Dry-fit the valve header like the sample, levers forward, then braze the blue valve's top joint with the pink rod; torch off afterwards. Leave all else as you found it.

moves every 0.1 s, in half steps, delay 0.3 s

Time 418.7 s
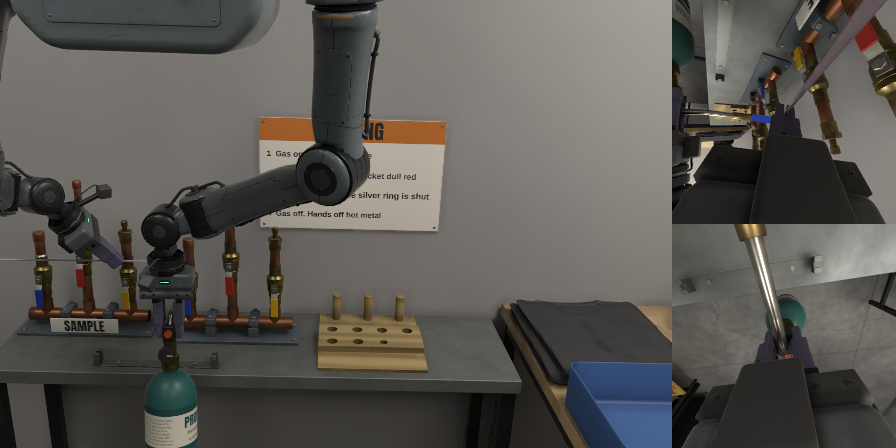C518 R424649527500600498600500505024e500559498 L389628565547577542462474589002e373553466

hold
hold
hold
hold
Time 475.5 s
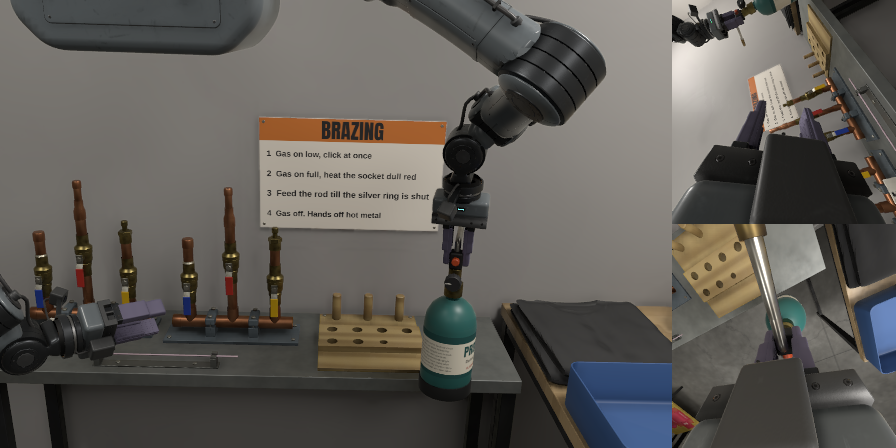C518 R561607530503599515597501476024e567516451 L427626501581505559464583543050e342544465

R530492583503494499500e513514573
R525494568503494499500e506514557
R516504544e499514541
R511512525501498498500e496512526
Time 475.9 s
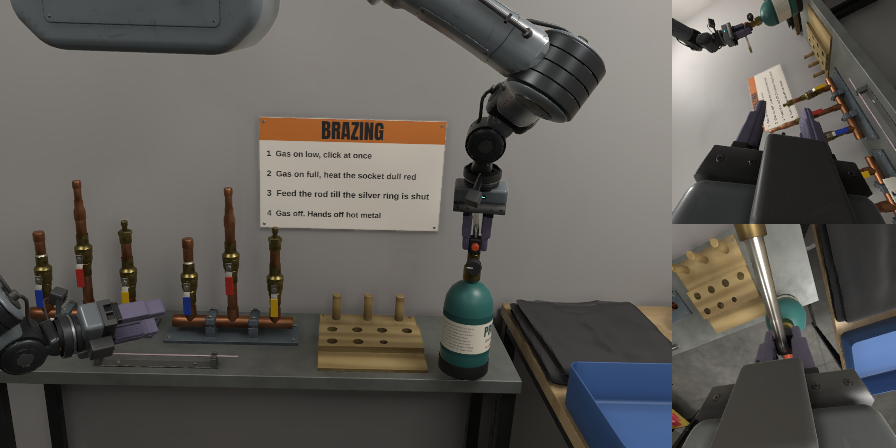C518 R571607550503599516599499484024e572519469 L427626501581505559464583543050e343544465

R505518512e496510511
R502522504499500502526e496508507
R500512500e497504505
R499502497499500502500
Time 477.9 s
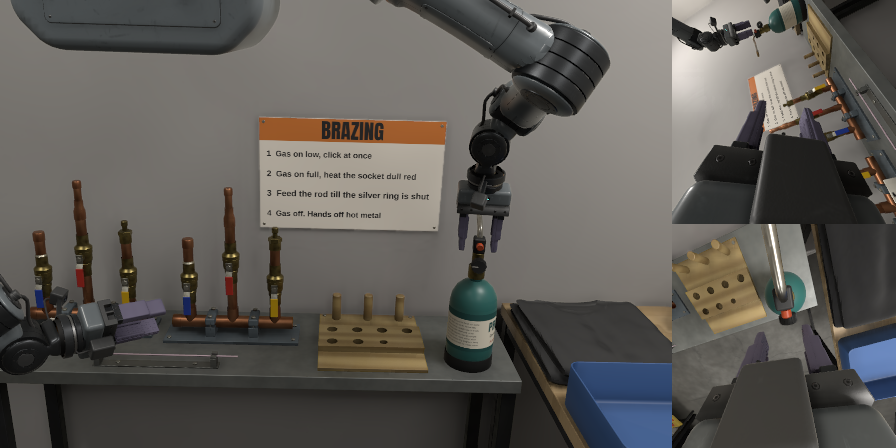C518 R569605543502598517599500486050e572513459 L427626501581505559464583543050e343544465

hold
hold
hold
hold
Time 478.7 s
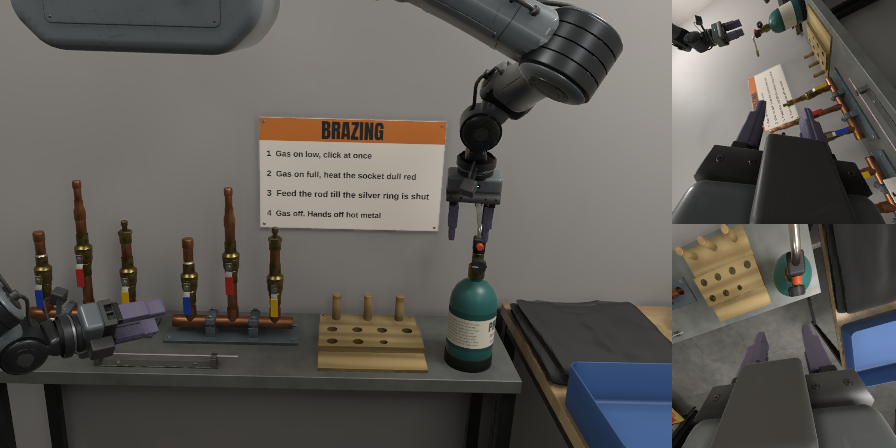C518 R564600537502598517599500486050e571511455 L427626501581505559464583543050e343544465

hold
hold
hold
hold
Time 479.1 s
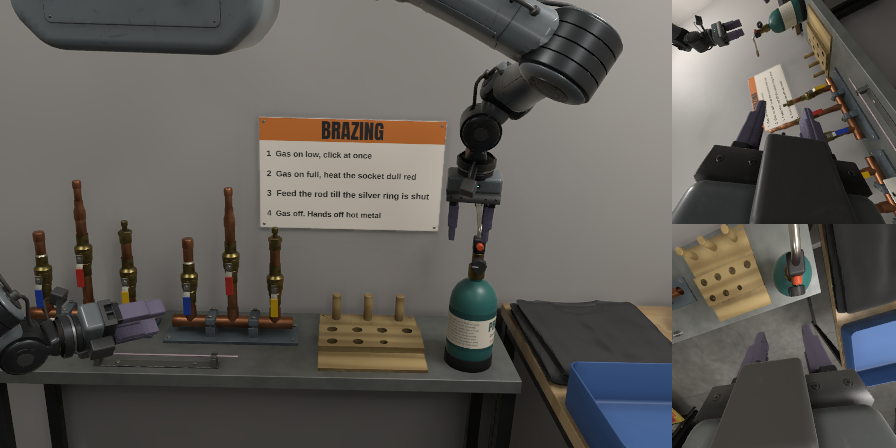C518 R564600537502599517599500486050e571511455 L427626501581505559464583543050e343544465

hold
hold
hold
hold
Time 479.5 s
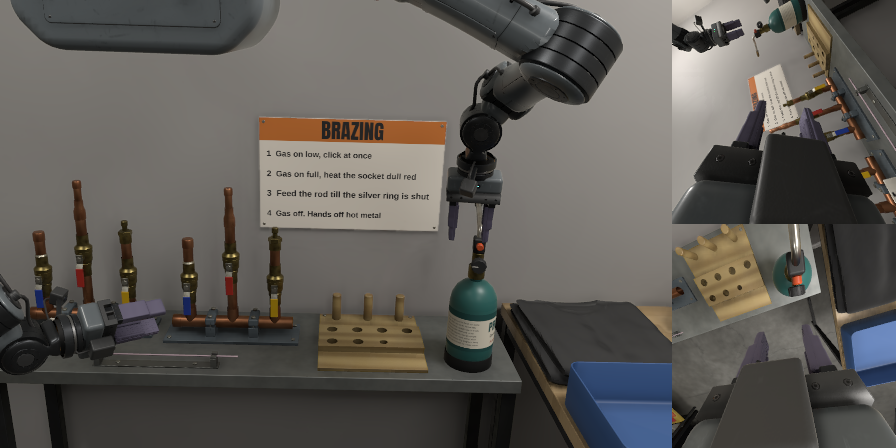C518 R564600537502599517599500486050e571511455 L427626501581505559464583543050e343544465

hold
hold
hold
hold
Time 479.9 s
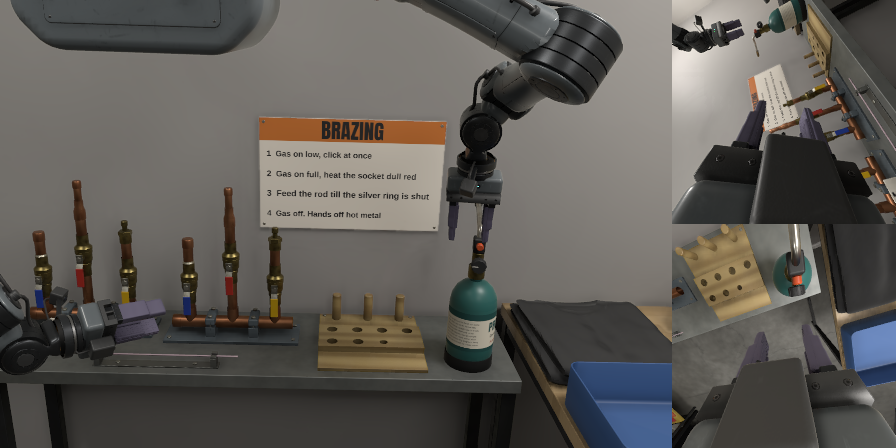C518 R564600537502598517599500486050e571511455 L427626501581505559464583543050e343544465

done
